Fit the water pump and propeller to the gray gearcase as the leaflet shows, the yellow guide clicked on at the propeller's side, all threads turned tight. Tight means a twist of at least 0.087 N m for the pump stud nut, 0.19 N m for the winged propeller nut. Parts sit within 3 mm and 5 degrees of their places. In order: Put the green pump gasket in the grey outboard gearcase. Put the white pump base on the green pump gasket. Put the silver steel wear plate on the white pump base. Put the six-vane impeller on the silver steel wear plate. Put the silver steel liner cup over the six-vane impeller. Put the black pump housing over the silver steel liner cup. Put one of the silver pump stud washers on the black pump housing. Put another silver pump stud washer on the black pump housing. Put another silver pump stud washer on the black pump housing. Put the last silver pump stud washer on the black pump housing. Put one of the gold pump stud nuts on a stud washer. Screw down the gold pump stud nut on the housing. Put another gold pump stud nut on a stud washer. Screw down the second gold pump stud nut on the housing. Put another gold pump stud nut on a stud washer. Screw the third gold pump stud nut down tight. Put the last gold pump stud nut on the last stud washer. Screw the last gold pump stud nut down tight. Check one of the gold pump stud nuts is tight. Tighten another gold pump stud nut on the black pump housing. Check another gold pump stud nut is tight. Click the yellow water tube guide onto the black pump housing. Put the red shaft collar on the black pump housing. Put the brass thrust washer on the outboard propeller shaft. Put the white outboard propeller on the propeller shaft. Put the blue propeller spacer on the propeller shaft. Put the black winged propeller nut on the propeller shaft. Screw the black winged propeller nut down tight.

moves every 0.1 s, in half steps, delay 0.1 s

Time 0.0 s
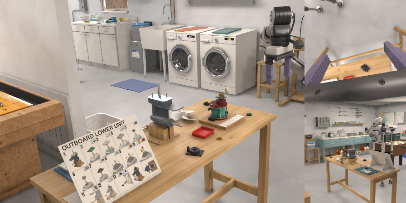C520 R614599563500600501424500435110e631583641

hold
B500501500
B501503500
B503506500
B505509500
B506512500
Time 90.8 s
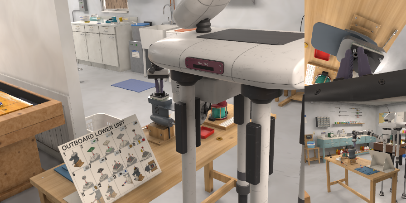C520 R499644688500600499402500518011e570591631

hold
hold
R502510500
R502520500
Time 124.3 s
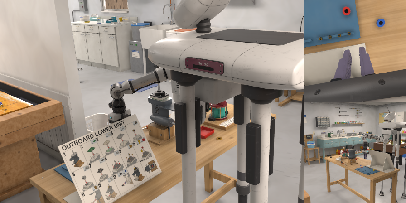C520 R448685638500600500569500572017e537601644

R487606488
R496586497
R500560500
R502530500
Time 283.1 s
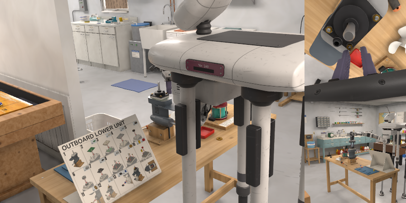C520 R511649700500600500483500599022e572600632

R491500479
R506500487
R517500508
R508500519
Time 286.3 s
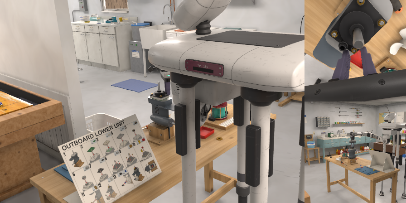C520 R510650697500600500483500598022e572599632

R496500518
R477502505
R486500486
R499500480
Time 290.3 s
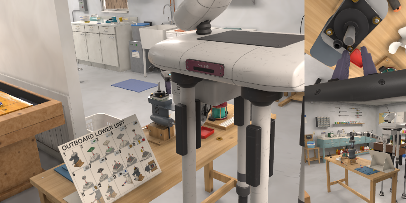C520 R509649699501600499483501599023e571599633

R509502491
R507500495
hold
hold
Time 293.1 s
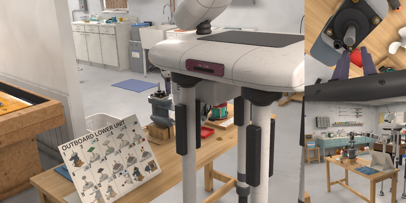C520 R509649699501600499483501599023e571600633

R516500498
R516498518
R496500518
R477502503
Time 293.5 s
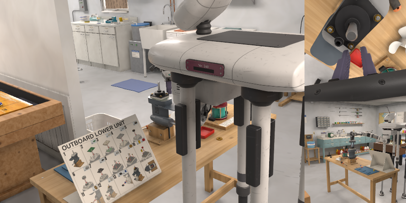C520 R511649700500600500483500599022e573599632

R486500484
R499500480
R516502498
R516500518
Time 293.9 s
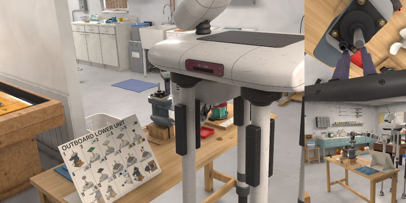C520 R510649697500600500483500598022e573599632

R494500517
R475500503
R486500486
R499500480
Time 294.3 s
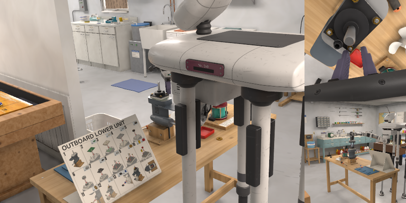C520 R509649699500600499483501599023e571600633

R516502498
R516500518
R496500518
R477500503
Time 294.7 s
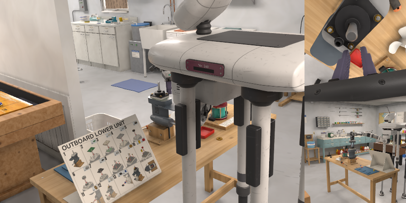C520 R511649700500600500483500599022e573600632

R486500484
R499500480
R516500498
R516498518
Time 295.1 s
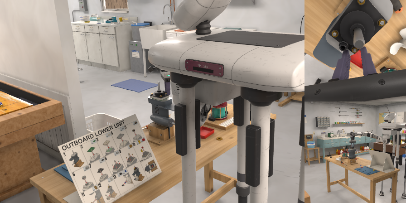C520 R510649697500600500483500598022e573599632

R494500517
R475502505500500500492
R483500490
R492500485
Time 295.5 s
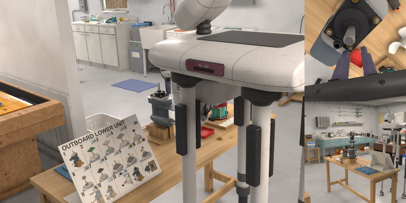C520 R509649699501600499483501598023e571600633

R506502489
R505500495
hold
hold
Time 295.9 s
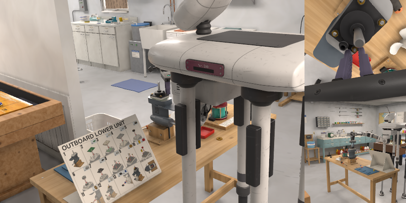C520 R509649697500600500483500599014e573599632

hold
hold
R500500500500500500508
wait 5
R505500507
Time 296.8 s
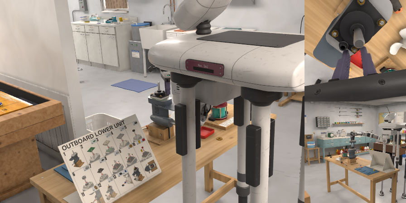C520 R509649697500600500483500599022e573599632

R514500516
R508500517
R487500508
R479500491
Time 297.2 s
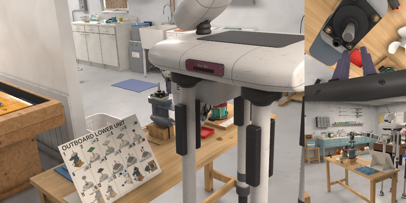C520 R511649700500600500483500599022e572600632

R491500479
R506500487
R519500511
R507500521
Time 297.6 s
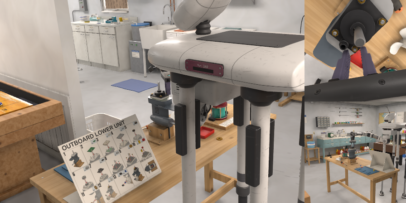C520 R510649697500600500483500598022e573599632

R482502512
R476500495500500500492
R488498486
R500500488
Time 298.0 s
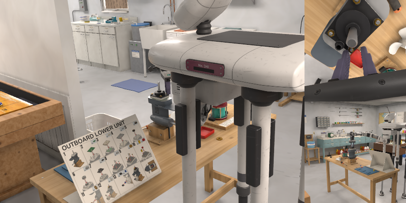C520 R509649698500600499483501598022e571600633

hold
hold
hold
hold
hold
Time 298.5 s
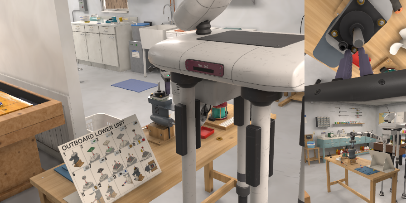C520 R509649697500600500483500599014e573599632

hold
R496500501500454500500
R492500503500414500486
R492500501500430500500
hold
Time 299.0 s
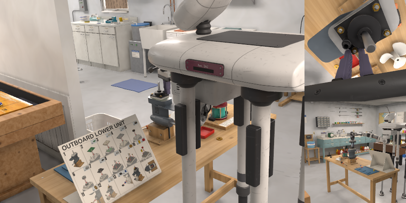C520 R508649698500600500449500586014e572601633

hold
R498500500500500500500
hold
hold
R498500500500500500500
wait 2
R498500498500532500500
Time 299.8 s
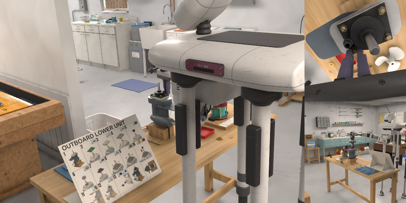C520 R509649698500600500444500583009e572601633

R498500498500558500500
R498500498500548500500
hold
hold
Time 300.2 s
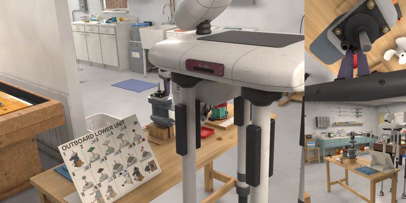C520 R509649697501600500467500594009e572600633

hold
R496500497500532502500
R496500497500558502500
R496500497500548500500
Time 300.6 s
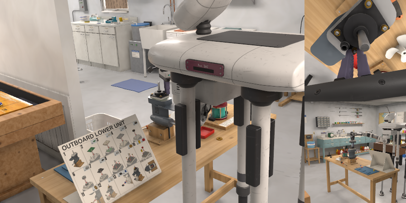C520 R509649697501600500475500597009e572600633

R498500500500522500500
hold
hold
R496500497500534502500
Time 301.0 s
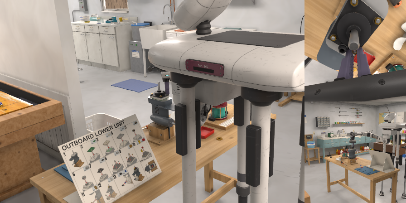C520 R509649697501600500496500600009e572599632

R496500497500560502500
R496500497500548500500
R496500497500522500500
hold
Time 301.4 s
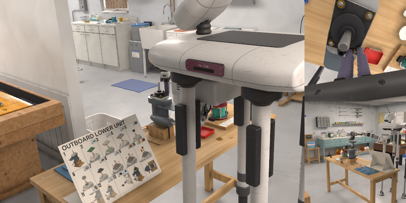C520 R509649697500600500522500598009e572598632

hold
R498500500500512502500
R496500497500520502500
R496500497500516500500
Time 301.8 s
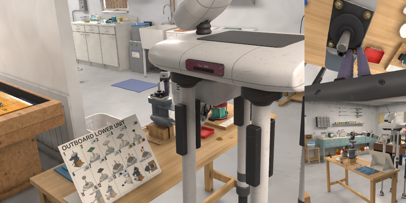C520 R509649697500600500526500597009e572597632

hold
hold
R498500500500502502510
R498500500500502502505
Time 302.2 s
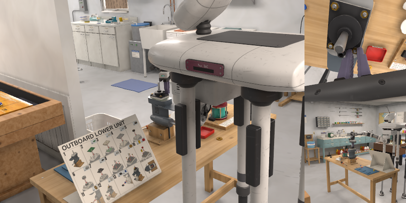C520 R509649697501600500532500595009e572597632

hold
R496500497
hold
hold
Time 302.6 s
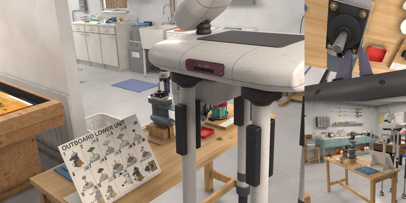C520 R509649697500600500532500595013e572597632

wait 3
R496476497
R497456496500504500500
R491446493500514500500
R487458488500528502500
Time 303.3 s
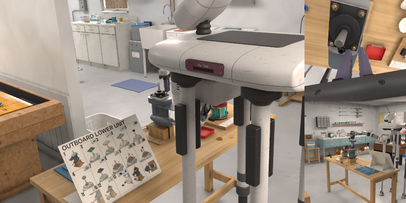C520 R509644697500600500534500594014e572595631

R487476490500550502500
R487488490500568500500
R484494486498576500500
R482494483500578500500e498492498
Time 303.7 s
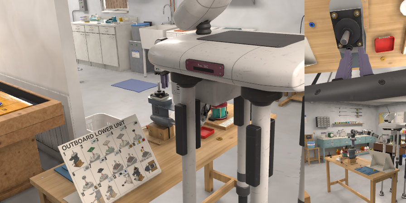C520 R506640694500600500567500575014e570591630

R484494484500580500500e502504500
R484494484500580500500
R484496484500580500500
R482496483500578500500e498502502
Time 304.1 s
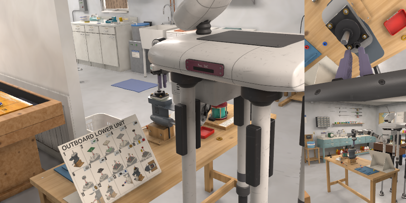C520 R502639691500600500596500528014e570589630

R486502486500574502500e501512506
R489512490498566502500
R493528493500542500500
R493540493
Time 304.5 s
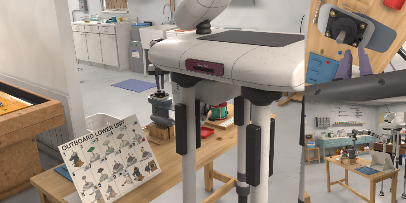C520 R500640688500600500598500478014e570589630

R496530497500502500500
R500512500
hold
hold
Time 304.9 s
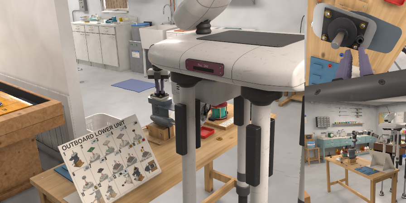C520 R499645688500600500597500476014e570591631

R500510500
R502520500
R502524500
R500520500
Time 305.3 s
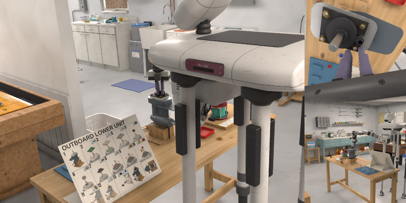C520 R499647688500600500597500476014e571592631

R500512500
hold
hold
R500500500500500500486
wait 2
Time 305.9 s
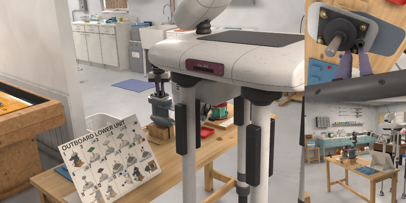C520 R499649688500600500597500476014e571593631

hold
hold
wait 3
R498500502500540500500
R498500502500574500500
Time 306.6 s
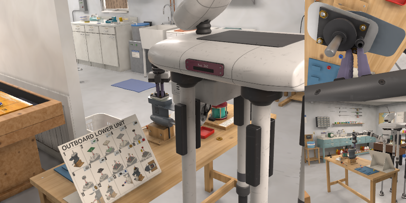C520 R499649688500600500597500476010e571593631

R498500502500562500500
hold
hold
hold
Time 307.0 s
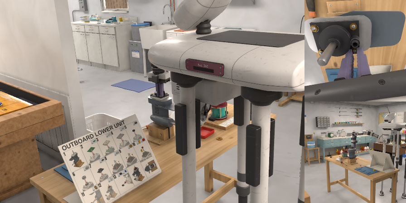C520 R499649688501600500582499443009e570591631

R498500500500500500510
R498500500500500500505
hold
hold
hold
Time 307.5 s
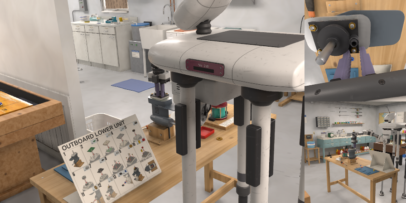C520 R499649687501600500582499443018e570591631

hold
hold
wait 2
R502476502e504508501
R502452502e502510502
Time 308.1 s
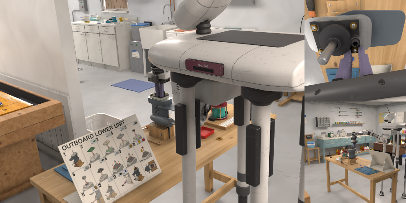C520 R499649688501600500582499443014e570591631

R501438504502492500500e496498501
R499438506500480500500
R496430516500458500500
R496422528500436500500
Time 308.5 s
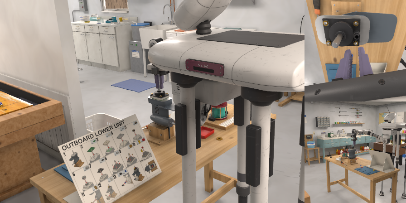C520 R499637689500600500587500451014e569590631

R493434550500424500500
R491460569500422500500
R489498583500424500500
R489528583500428500500
